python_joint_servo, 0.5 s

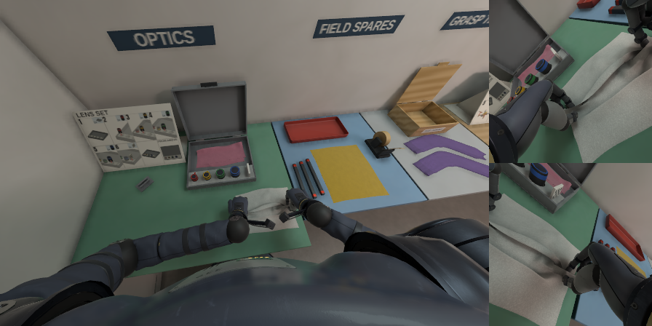R joints -23 46 -28 124 -5 -54 54, 322 -238 815, 0 0 -100, 100 2 0, 1, tips 16 33 124, 17 54 125, 6 43 73, -10 41 65, -22 39 58. L joints 22 17 -86 108 -14 -84 79, 322 -36 814, 1 -1 -100, -99 15 -2, 0, tips 15 -36 123, 16 -56 124, 6 -44 69, -10 -41 61, -22 -40 55. Torso joints 810. Base. Head -9 57. Camera 119 -11 1508, 54 -9 -84, -16 -99 0
right.servo_j([-0.404, 0.800, -0.483, 2.162, -0.091, -0.939, 0.938])
right.gripper.move(0.001)
right.move_thumb(0.016, 0.033, 0.124)
right.move_index(0.017, 0.054, 0.125)
right.move_middle(0.006, 0.043, 0.073)
right.move_ring(-0.010, 0.041, 0.065)
right.move_little(-0.022, 0.039, 0.058)
left.servo_j([0.389, 0.303, -1.500, 1.886, -0.237, -1.471, 1.385])
left.gripper.move(0.000)
left.move_thumb(0.015, -0.036, 0.123)
left.move_index(0.016, -0.056, 0.124)
left.move_middle(0.006, -0.044, 0.069)
left.move_ring(-0.010, -0.041, 0.061)
left.move_little(-0.022, -0.040, 0.055)
torso.move(0.810)
base.move(0.000, 0.000, 0.000)
head.move(-0.157, 0.993)

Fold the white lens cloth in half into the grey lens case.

right.servo_j([-0.402, 0.800, -0.484, 2.160, -0.089, -0.938, 0.937])
right.gripper.move(0.000)
right.move_thumb(0.016, 0.043, 0.121)
right.move_index(0.018, 0.043, 0.121)
right.move_middle(0.006, 0.043, 0.070)
right.move_ring(-0.010, 0.041, 0.062)
right.move_little(-0.021, 0.039, 0.056)
left.servo_j([0.389, 0.302, -1.501, 1.880, -0.236, -1.468, 1.385])
left.move_thumb(0.016, -0.043, 0.121)
left.move_index(0.017, -0.049, 0.122)
left.move_middle(0.006, -0.044, 0.068)
left.move_ring(-0.010, -0.041, 0.060)
left.move_little(-0.021, -0.040, 0.055)
